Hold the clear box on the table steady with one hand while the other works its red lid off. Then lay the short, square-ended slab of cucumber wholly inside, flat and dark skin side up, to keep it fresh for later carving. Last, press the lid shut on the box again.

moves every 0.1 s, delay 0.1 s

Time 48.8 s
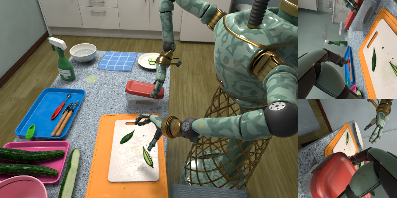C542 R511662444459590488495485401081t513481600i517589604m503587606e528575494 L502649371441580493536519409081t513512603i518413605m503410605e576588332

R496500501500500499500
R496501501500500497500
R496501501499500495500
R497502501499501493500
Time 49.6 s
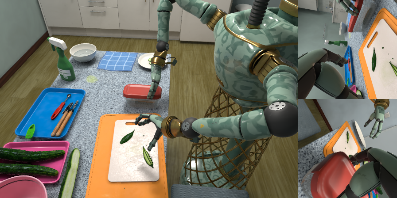C542 R508663444470595487493485401081t513481600i517589604m503587606e529577499 L502649371441580493536519409081t513512603i518413605m503410605e576588332

R501500495
R501500495
R501501495501500500500
R501501495502500500500
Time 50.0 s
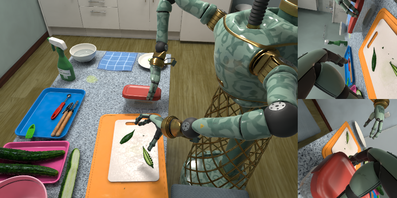C542 R508663442470595487493485401081t513481600i517589604m503587606e528577497 L502649371441580493536519409081t513512603i518413605m503410605e576588332

R501501496504500500500
R501502496505500500500
R501503496506500500500
R501503497505500500500
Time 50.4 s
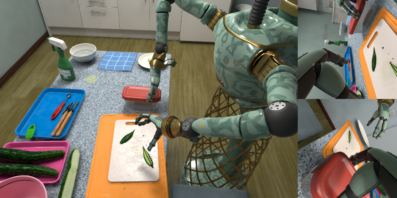C542 R508663440471595493493490401081t513481600i517589604m503587606e527575490 L502649371441580493536519409081t513512603i518413605m503410605e576588332

R501503498505500500500t498511503
R501503499504500500500
R501503500
hold
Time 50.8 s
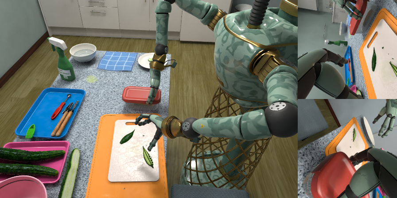C542 R507664439471596500493498400081t512481600i517589604m503587606e526572483 L502649371441580493536519409081t513512603i518413605m503410605e576588332

R502502500
hold
hold
R501503501
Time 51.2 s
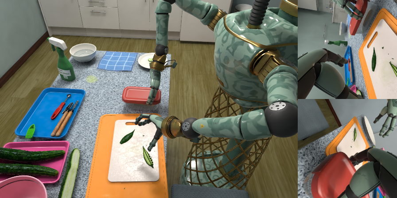C542 R508665439471596501493499400081t512481600i517589604m503587606e526572482 L502649371441580493536519409081t513512603i518413605m503410605e575588332

R501505501t499514504i500484504m501488501
R501506501
R501507501
R501509501t500515504m500488500
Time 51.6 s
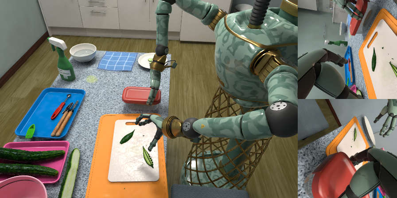C542 R508665439470596501492498400081t510481599i517589604m503586606e526573482 L502649371441580493536519409081t513512603i518413605m503410605e575588332

R501510501
R501511501t503523506i501481504m500490500
R500512501
R500513501
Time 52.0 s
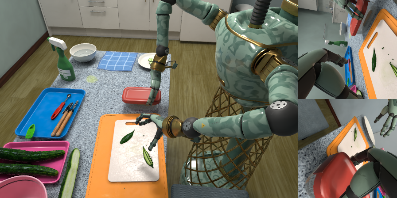C542 R508666439470595500492498400081t509481599i515589604m502587606e525574482 L502649371441580493536519409081t513512603i518413605m503410605e575588332

R500514500
L498501500
R498501500500500500500
hold
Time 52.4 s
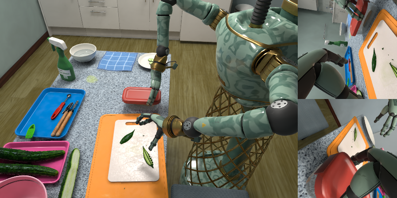C542 R508665439470595501492498400081t509482599i516589604m503587606e525573482 L502649372441580493536519409081t513512603i518413605m503410605e575588332

hold
Rt501522505m500489500 L502499501
R502504501
hold
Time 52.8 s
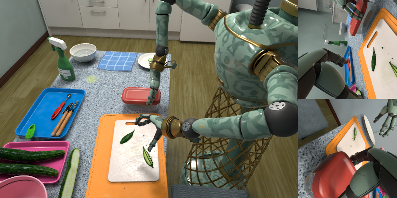C542 R507665439470595501492499400081t510482600i517589604m503587606e526573481 L502649371441580493536519409081t513512603i518413605m503410605e575588332

R501503501 L500500501
R501502501
R501501501
hold
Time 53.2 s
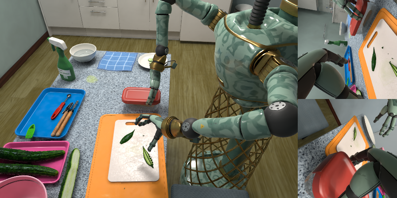C542 R507665439470595501492499400081t511482600i517589604m503587605e526573481 L502650371441580493536519409081t513512603i518413605m503410605e575588332

R502501502t499520505i500482504
R502501504
R501501510t499518504i500483504m500489500
R501501518
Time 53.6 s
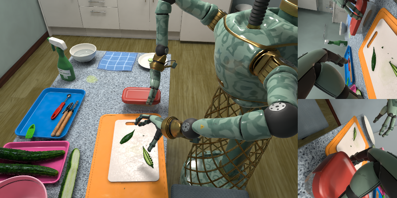C542 R507665440470595501492498400081t510482600i517590604m504588605e526573482 L502650371441580493536519409081t513512603i518413605m503410605e575588332

R501501526
R501501532t500515504
R501501535
R501501536
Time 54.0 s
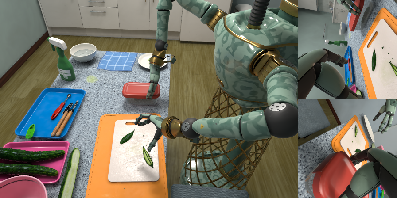C542 R507665453470595500492498400081t510483600i517590604m504588605e530574498 L502649371441580493536519409081t513512603i518413605m503410605e575588332

R501502532
R501502526500500500500e534538557
R500502524e540547552
R500502526e535537534
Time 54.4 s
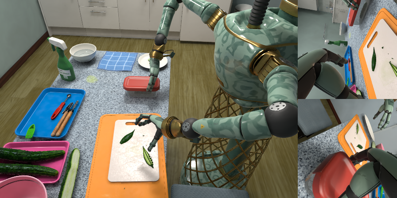C542 R507665463470595500492498400081t509482600i518590604m504588605e539582515 L502649371441580493536519409081t513512603i518413605m503410605e576588332

R502502523
R501502516
R501502509
R502502505
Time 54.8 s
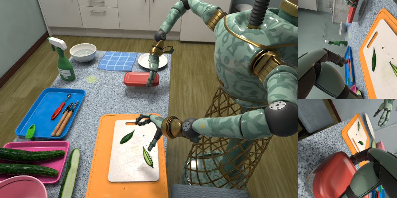C542 R507665471470595500492498400081t509482600i517590604m504588605e551593526 L502649371441580493536519409081t513512603i518413605m503410605e575588332

hold
Rt502515504i499483504m500489501
hold
R501500501
hold
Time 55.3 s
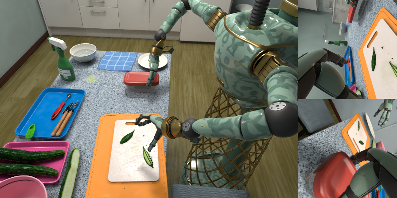C542 R507665471470595500492498400081t510483600i517590604m504588605e552594526 L502650371441580493536519409081t513512603i518413605m503410605e575588332

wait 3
R501500500
Rt500514503i499482504m500488501
R502500500
hold
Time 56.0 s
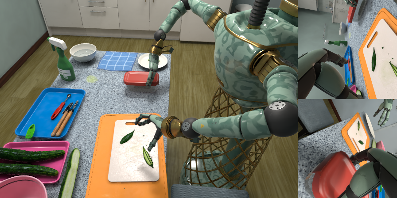C542 R506665471470595500492498400081t511483600i517590604m504588605e552594526 L502649371441580493536519409081t513512603i518413605m503410605e575588332

R502500500500500500500t500508503i500489503m500493501
Rt500501500i500498500m500499500
Rt500499499i500501499m500501500
Rt500499499i500503498m500503499
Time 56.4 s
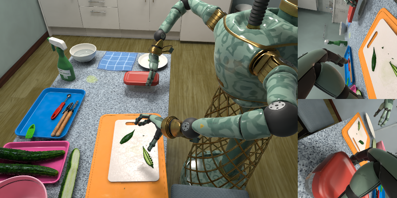C542 R506665472470596501492498400081t511481599i517590604m504589605e552594526 L502650371441580493536519409081t513512603i518413605m503410605e575588332

Rt499497498i500504498m500504498
Rt499496498i500507496m500509495
Rt501493495i501511493m500513492
Rt505495497
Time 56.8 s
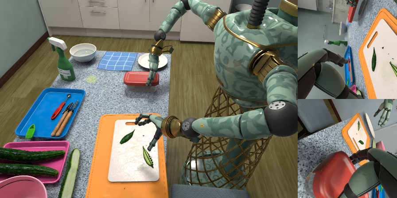C542 R506665472470595500492498400081t510477597i517598599m504598601e553594526 L502649371441580493536519409081t513512603i518413605m503410605e576588332

hold
Rt502500499
Rt500501500
hold
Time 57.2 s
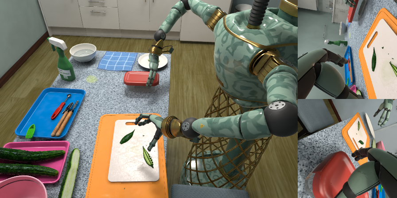C542 R506665472470595500492498400081t514473595i518603595m504604597e553594526 L502649371441580493536519409081t513512603i518413605m503410605e575588332

Rt498501500
Rt499500500
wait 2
R502498500
R502496500
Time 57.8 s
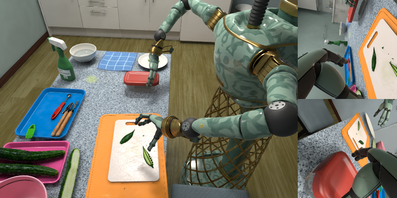C542 R506665472470595500492498400081t513475595i518603595m504604597e553594526 L502649371441580493536519409081t513512603i518413605m503410605e575588332

R503492500
R503485502500500501500
R504479505500500503500
R505477508500500506500
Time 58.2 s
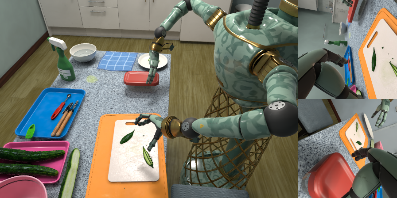C542 R507660472469595500492498400081t513475595i518603595m504604597e556595528 L502650371441580493536519409081t513512603i518413605m503410605e575588332

R506478513501500510500
R508481519501500513500
R509484522502500515500
R508487524502501515500
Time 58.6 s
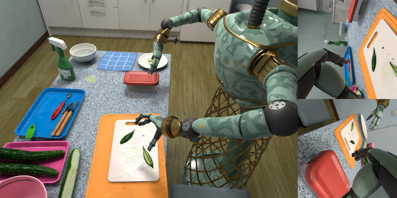C542 R509650480451587502493498400081t513475595i518603595m504604597e577614529 L502649372441580493536519409081t513512603i518413605m503410605e575588332

R508487524502501515500
R508487524503500516500
R508488523503500516500
R507489520502500514500
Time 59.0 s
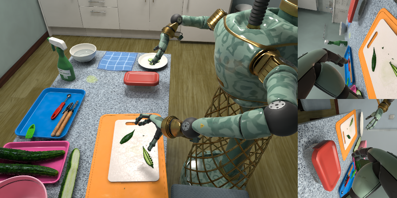C542 R511645490434575504493499400081t513475595i518603595m504604597e588620526 L502649371441580493536519409081t513512603i518413605m503410605e575588332

R506491516501500511500
R504494511501500507500e511500496
R502497506501500504500e506496500
R501498503
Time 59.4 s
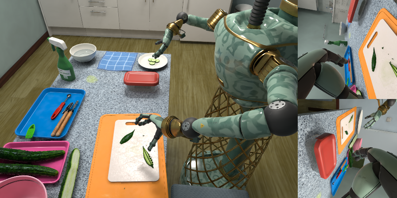C542 R513641496424565505493500400081t513475595i518603595m504604597e598623522 L502650371441580493536519409081t513512603i518413605m503410605e575588332

hold
hold
R502500499
hold
hold
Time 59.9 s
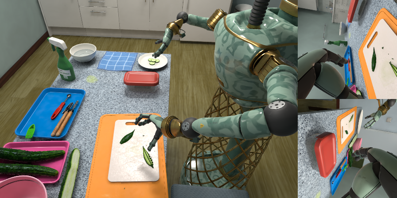C542 R513641496424565506493500400081t513475595i518603595m504604597e598623521 L502650372441580493536519409081t513512603i518413605m503410605e575588332

hold
hold
hold
hold
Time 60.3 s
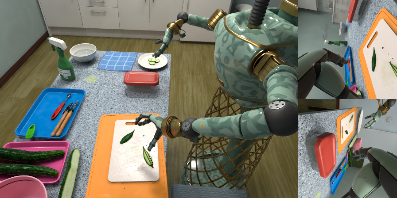C542 R513641496424565506493500400081t513475595i518603595m504604597e598623521 L502649371441580493536519409081t513512603i518413605m503410605e575588332

hold
hold
hold
hold
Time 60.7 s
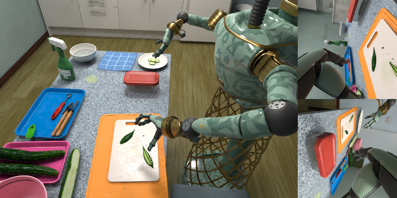C542 R513641496424565506493500400081t513475595i518603595m504604597e598623521 L502649371441580493536519409081t513512603i518413605m503410605e575588332

done
